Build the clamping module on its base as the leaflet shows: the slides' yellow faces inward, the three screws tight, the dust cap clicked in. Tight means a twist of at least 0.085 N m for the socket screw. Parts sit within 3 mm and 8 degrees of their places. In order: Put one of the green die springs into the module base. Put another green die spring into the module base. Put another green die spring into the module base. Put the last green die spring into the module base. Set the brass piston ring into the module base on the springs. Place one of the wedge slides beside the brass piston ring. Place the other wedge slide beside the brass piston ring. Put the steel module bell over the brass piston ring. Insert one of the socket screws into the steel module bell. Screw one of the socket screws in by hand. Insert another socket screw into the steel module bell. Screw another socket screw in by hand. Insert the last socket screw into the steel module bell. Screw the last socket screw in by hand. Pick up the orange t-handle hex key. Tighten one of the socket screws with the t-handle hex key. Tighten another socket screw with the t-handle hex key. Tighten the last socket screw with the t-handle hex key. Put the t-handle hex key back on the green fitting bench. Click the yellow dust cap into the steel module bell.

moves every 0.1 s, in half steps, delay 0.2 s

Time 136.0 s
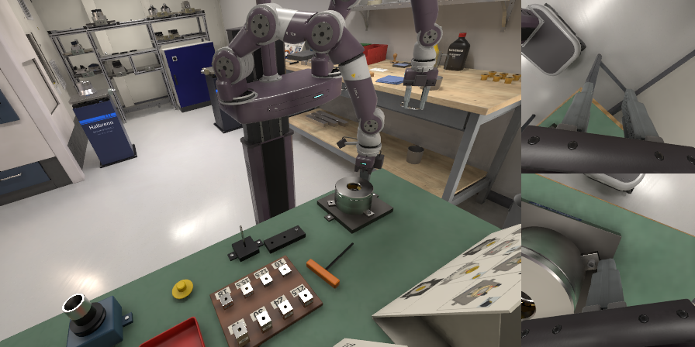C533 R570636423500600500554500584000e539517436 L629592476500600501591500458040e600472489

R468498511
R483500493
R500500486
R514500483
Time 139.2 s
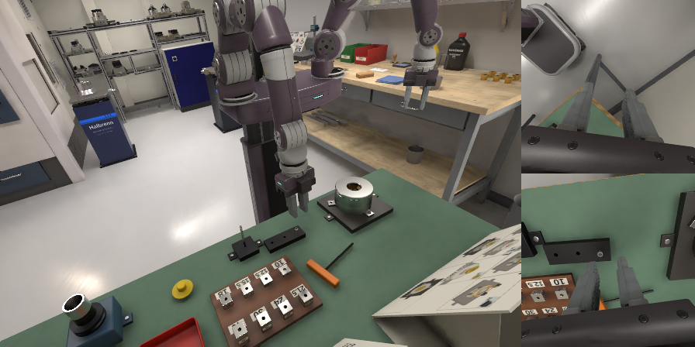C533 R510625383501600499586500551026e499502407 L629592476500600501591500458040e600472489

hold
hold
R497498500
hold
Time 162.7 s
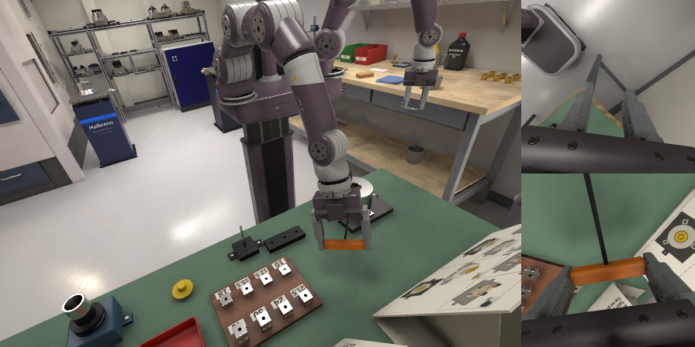C533 R540616348513593465597481485089e510508405 L629592476500600501591500458040e600472489

R586496516482448512500
R588500518478446514500
R581508517476448513500
R567518513480454511500
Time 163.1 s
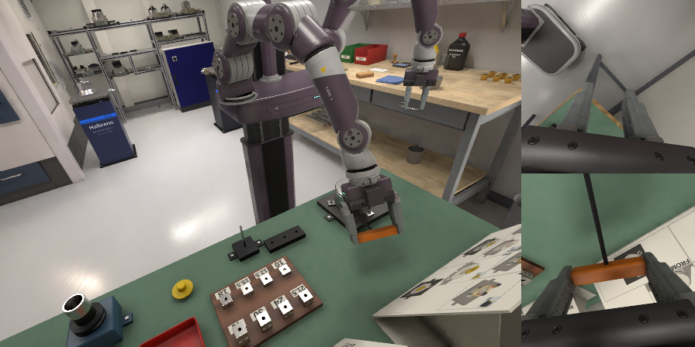C533 R559616352518589458596492526089e518512411 L629592476500600501591500458040e600472489

R543532508488474506500
R518542505496492499500
R503528502
R497508500
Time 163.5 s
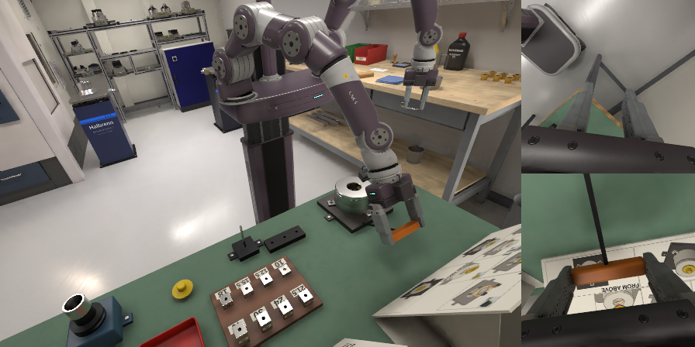C533 R570622354523586455589501546089e523522414 L629592476500600501591500458040e600472489

hold
R496498502
R496498502500500500506
R493504507
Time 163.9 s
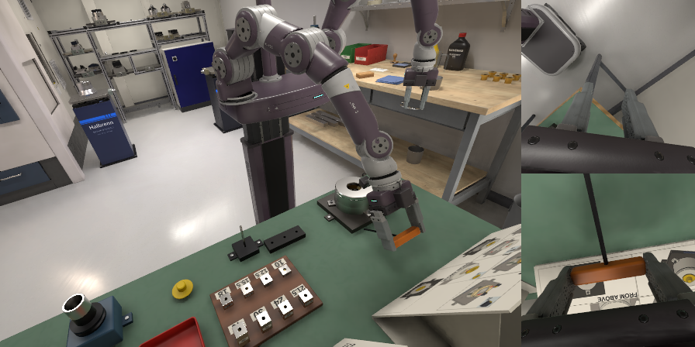C533 R570624354524586455588500547089e523524414 L629592476500600501591500458040e600472489

R488510514
R486502517502502501500
R487492518505502503500
R489484519509500504500
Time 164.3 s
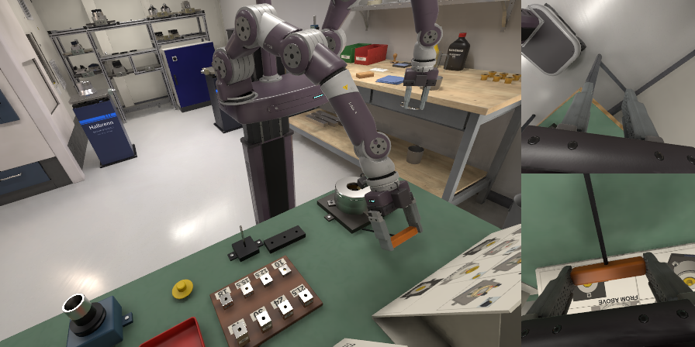C533 R569626356524586455589500546089e522524416 L629592476500600501591500458040e600472489

R487482522513500506506
R483476527517500507500
R480472532520500509500
R475472539522500513500
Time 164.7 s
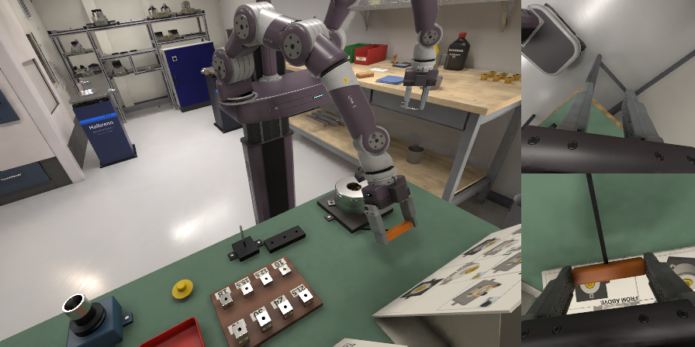C533 R567621360520590462589500546089e524515413 L629592476500600501591500458040e600472489

R473472545524500514500
R473476549525500513500
R472482551526500511500
R472488554527500514500
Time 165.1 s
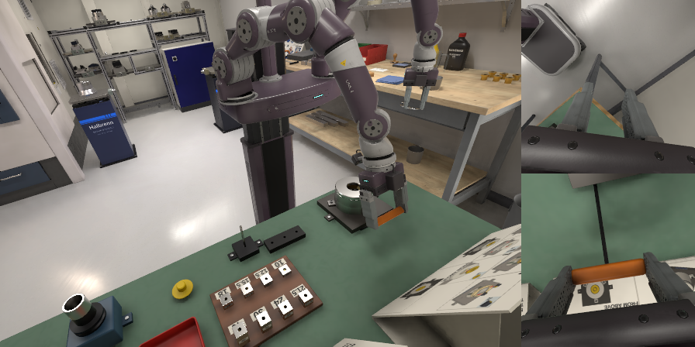C533 R562615369511597478589500546090e524504413 L629592476500600501591500458040e600472489

R472492554525500513500
R474496548524500512500
R478500538520500509500
R487502522514500505500
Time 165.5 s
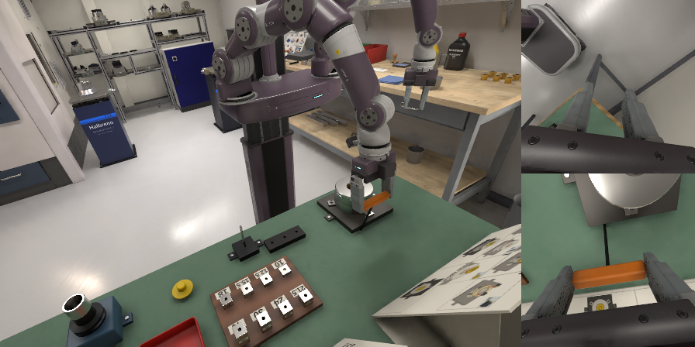C533 R557612379503600493589500546090e524501414 L629592476500600501591500458040e600472489

R494500508
R497484500
R500464497
R501456496
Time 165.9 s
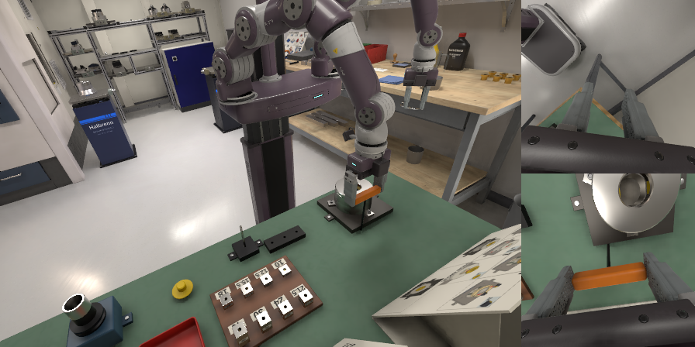C533 R555611383500600501589500546089e523500414 L629592476500600501591500458040e600472489

R499462494
R498478496
hold
hold
